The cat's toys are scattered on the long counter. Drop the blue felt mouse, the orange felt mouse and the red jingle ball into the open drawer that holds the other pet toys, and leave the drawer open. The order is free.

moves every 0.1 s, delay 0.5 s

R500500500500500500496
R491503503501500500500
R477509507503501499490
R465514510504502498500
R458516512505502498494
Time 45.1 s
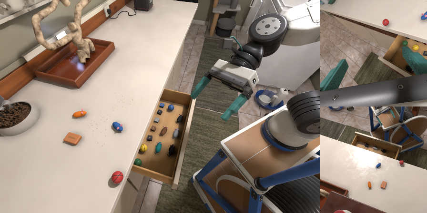C553 R533586306439558446453529584110

R454517514506502498500
R454517514506502498495
R454518513506502498500
R454518514506503498494
R454517514505503498500
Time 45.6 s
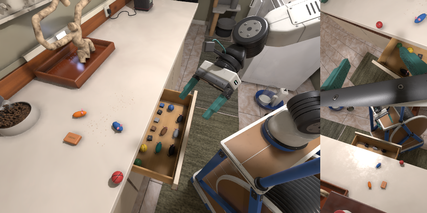C553 R521590309439561450455526586094

R454516514506503498494
R454517514506502498500
R454517514506502498494
R453517514506503498500
R454517514506503498494
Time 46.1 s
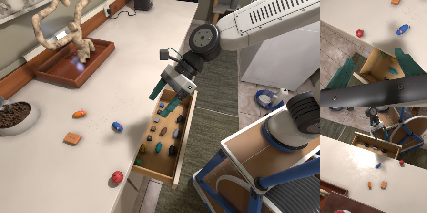C553 R496600317441569459459518590083

R454517514506503498500
R454517514506502498495
R454517514506502498500
R455516514506503498496
R455516513506503498500
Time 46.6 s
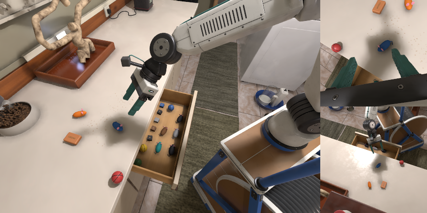C553 R467611326443577471464508593065

R454517514506502498500
R456516514505502499500
R461514512505502499500
R466512510505502499500
R471510509503502499500
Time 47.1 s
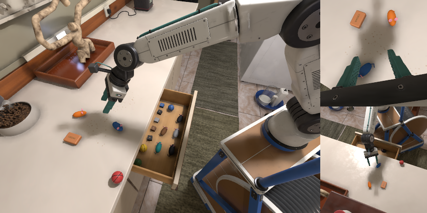C553 R444620333446582482468500595056

R481506506502501500500
hold
R499499500
hold
hold
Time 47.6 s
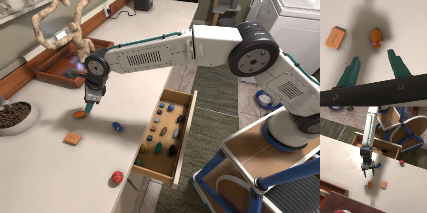C553 R422628340449585491471493596056

R495507499
R488517497500501500500
R484525496
R484525497500501500500
R486523498
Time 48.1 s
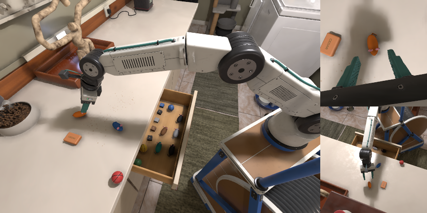C553 R419629341448585493472491596056

R490517498500501500500
R494510499
R497504499
hold
R500500500500500500460
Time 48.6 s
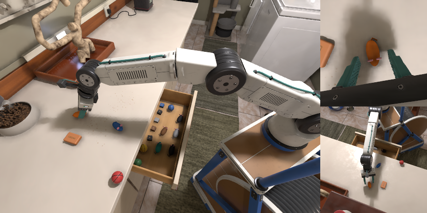C553 R412640340449586493473491596056

R500500500500500500460
R500500500500500500460
hold
R500500500500500500460
hold
hold
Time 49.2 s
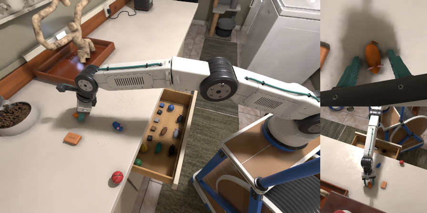C553 R409644340449586494474492596056

hold
hold
hold
R505487500501499500500
R512474499501498500500
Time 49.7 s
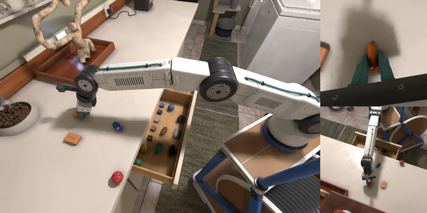C553 R409644340449586494474492596020

R525471494502496501500
R538479489503494500500
R545484484503494499500
R547494483503494499500
R548499482502493499500
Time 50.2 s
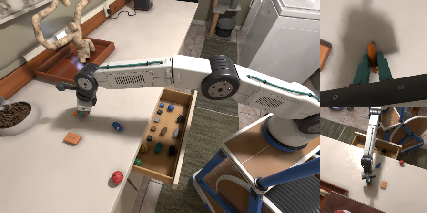C553 R411640339449586494473491596016

R549500481502492498500
R548500481502492498500
R548500481502492498500
R548501481502492497500
R548500480501492497500
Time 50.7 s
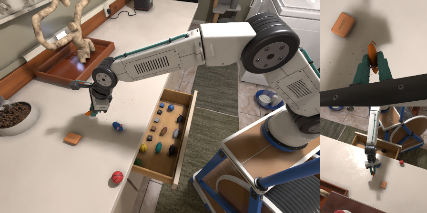C553 R435631331449586492461485591016

R548500481501492498500
R548500481501492498500
R548500481501492497500
R548500480500491497500
R548500480499491497500
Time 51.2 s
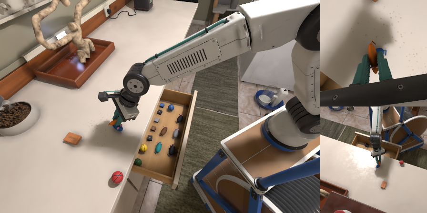C553 R460632321453588489449483584016

R547502481499491497500
R544507481500491497500
R538513481499492497500
R522520486499493497500
R506524492499494498500
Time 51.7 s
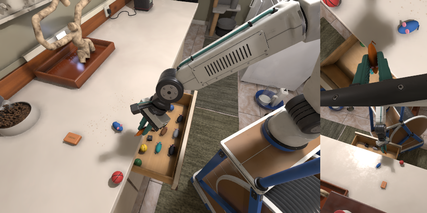C553 R487632310458589483435484575016

R500517496
R499505499
hold
R500500500500500499500
hold
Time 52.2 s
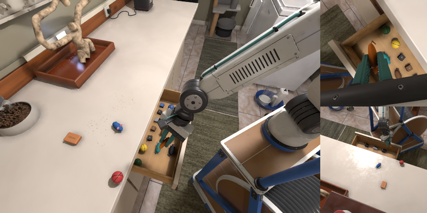C553 R505639301466591476424488564016

hold
R496513499
R491527497
R488536496500499500500
R488539496
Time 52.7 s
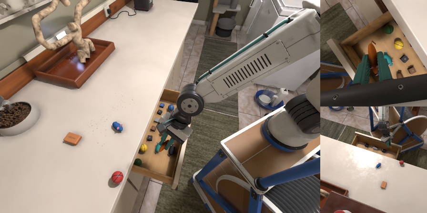C553 R505642300467591475423490563016

R487541496
R488540496
R489540496
R489537496
R490533497
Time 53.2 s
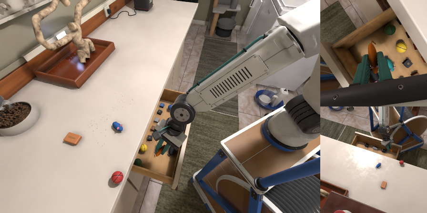C553 R501654299468591475422490562016

R491528497
R493522497
R496516498500500501528
R497508499
R499502500
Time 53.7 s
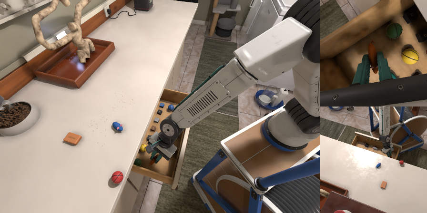C553 R494676297468591475422490562016

R500500500
hold
hold
R505483502
R511465504
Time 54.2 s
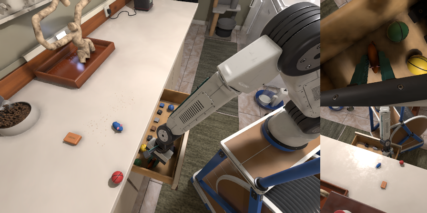C553 R491685296467591475422489562038

R514454504
R515451505500500499524
R516449506
R516448505500499499500
R516448504500497497500
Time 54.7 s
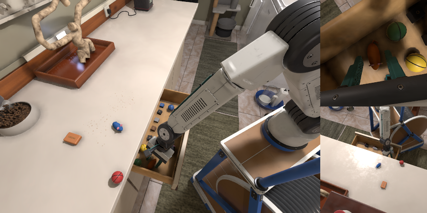C553 R493680296467591475423489562044

R514448503499496495500
R503451497499496495500
R489455489499496495500
R472470480499495496500
R460487474500495497500
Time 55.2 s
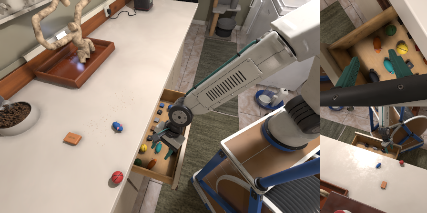C553 R502652299468591474422490561068

R455499471500496497500
R455502471499497498500
R456503474499497499500
R460502476500497500500
R466502480
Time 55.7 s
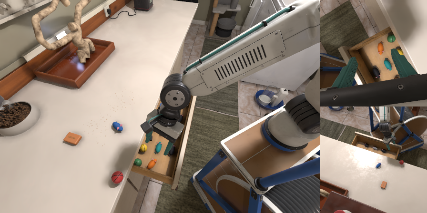C553 R495630293478593471416497555068

R474501483500499501500
R486501491
R496500497
R499499500
hold
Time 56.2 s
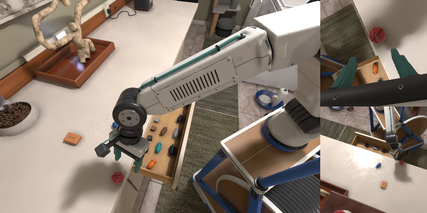C553 R472631279483594470413500550068

R500502500
R498510497
R496519493
R496522492
R497521493499499500500
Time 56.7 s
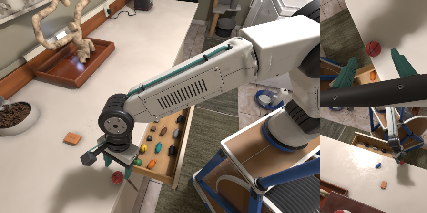C553 R466631276482594469413500549068

R497517494
R498513495500500500500
R499507497
hold
hold
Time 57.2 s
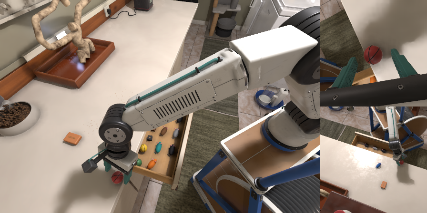C553 R465640273482593469413500549068

R500500500500500500460
R500500500500500500460
R500500500500500500460
hold
R500500500500500500460
R500500500500500500461
hold
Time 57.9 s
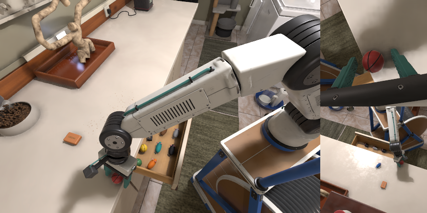C553 R464644271483593469413500549068

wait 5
R503486504
R506473509501499500500
R514471520502497501500
R523478531503495500500
R528485538503495500500
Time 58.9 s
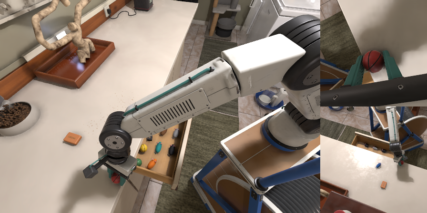C553 R464644271483593469413500549038

R530494540504494499500
R532498542505494498500
R532500542506494497500
R532500542507494496500
R532500542508494496500
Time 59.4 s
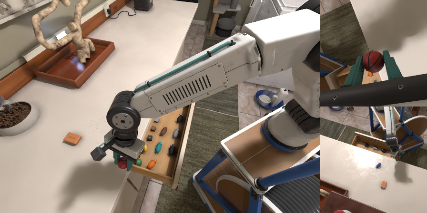C553 R472632282483594471410498544038

R532501543508493495500
R532502543508493494500
R531507541509494494500
R528513536510494494500
R520521524509495494500
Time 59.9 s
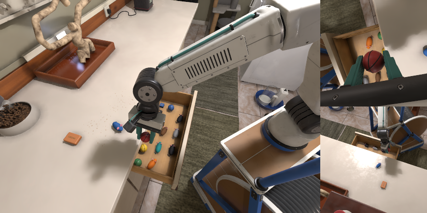C553 R489632305490597479406498533038

R511525512507496495500
R504517505504498496500
R501505501
R500500500500500500500
hold
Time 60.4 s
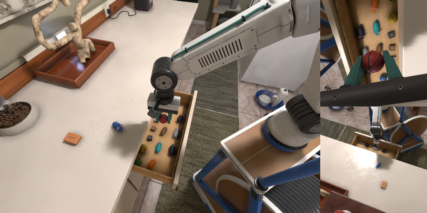C553 R506636326502600494402503522038

R500503500
R501517499
R502533499499499500500
R502544500
R503549500
R503550499
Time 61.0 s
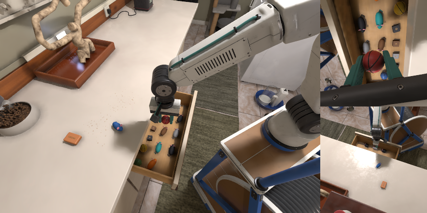C553 R508642328506600499402506519038

R503549498
R503544499
R503537499
R502529499
R501522499500500500517
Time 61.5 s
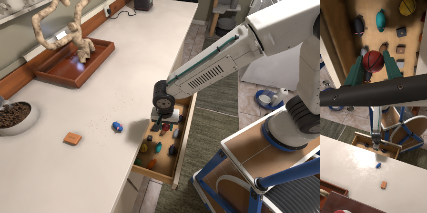C553 R509661328507600498402507519038

R501512500
hold
hold
hold
hold
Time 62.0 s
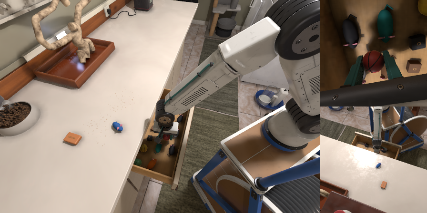C553 R510683327506600498402507519038

R499482500
R498464501
R497453501
R497448501
R497445501500499501500
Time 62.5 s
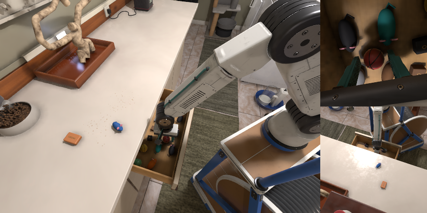C553 R510686327506600498402507519055

R496447501500498502500
R495455501500493505500
R495464501501487509500
R493468501502485510500
R489470500502484510500
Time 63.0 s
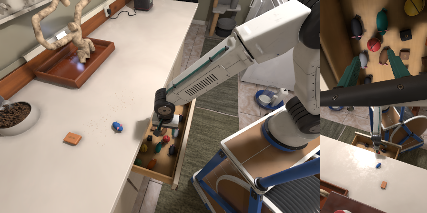C553 R509664328506600498402506518055

R484472499503484510500
R479475498503484509500
R473480497504484508500
R469485497504484508500
R466491496505483507500
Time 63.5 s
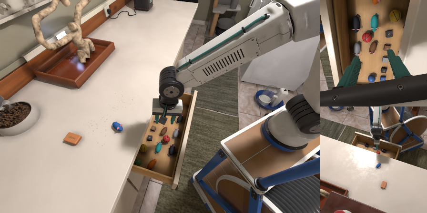C553 R506641328492600500400492498055

R465496496505483507500
R464499495505483506500
R463499494506483505500
R462500494507483504500
R463500494506483503500
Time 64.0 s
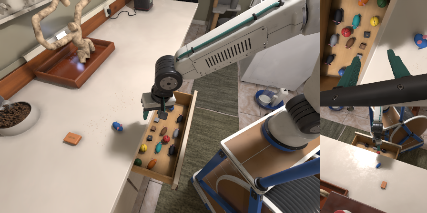C553 R491630327476597501409478466055

R466501495505485502500
R471501496505488502500
R483500498503493501500
hold
R500499500500500501500
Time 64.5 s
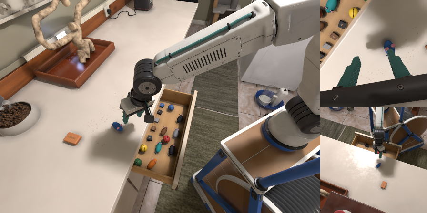C553 R471629324467594503427476436055

hold
hold
R496510500
R492520500
R491525500
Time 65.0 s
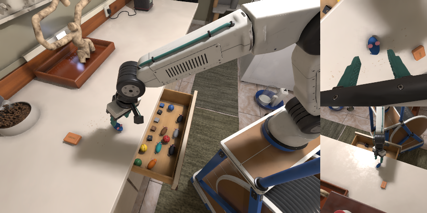C553 R461630323465594503438479424055

R492521500500501500500
R493518501
R495513501
R498507500
hold
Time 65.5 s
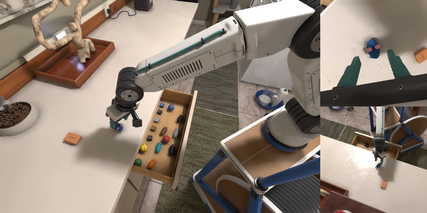C553 R458637323464593503438479424055

R500500500
R500500500500500500460
R500500500500500500460
R500500500500500500460
hold
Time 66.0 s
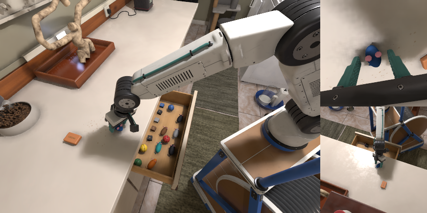C553 R456643323465593503437479425055

hold
R500499500500500500461
hold
R500500500
hold
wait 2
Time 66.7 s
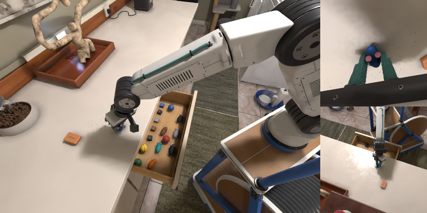C553 R456643323465593503437479425024

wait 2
R506486501
R514473504500502500500
R528472511499505500500
R540482519498507499500
R547489523497509499500
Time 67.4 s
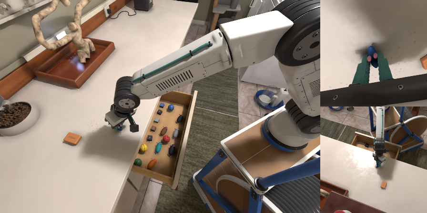C553 R456643323465593503437479425017

R548496524497509499500
R549499526498509498500
R549500526499509498500
R549500525499509497500
R550500526499509497500
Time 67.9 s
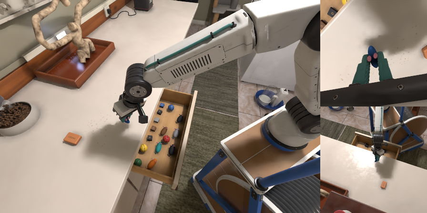C553 R467633328465593504433478430017

R550500526499510497500
R549501526500510497500
R546506525500510497500
R541512524500509496500
R525521518501507497500
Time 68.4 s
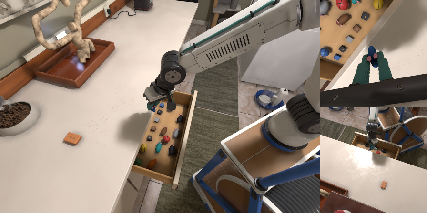C553 R495632342468595506421477443017

R509526511501506498500
R502518505500504498500
hold
R500500500
hold
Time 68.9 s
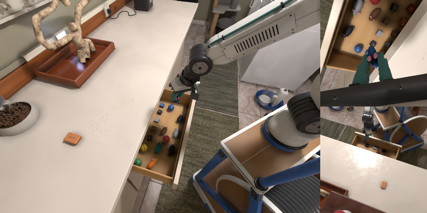C553 R521634355474596510411480459017

R499503500
R496516501
R492531503
R489542504
R488547505
R488548505
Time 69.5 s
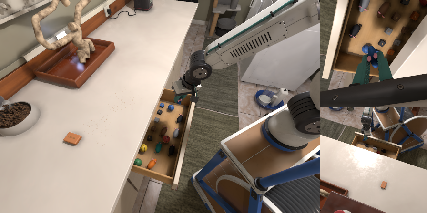C553 R523642358477597512408483464017

R489546504
R490541504
R491536504
R493528503
R495521502500499500527
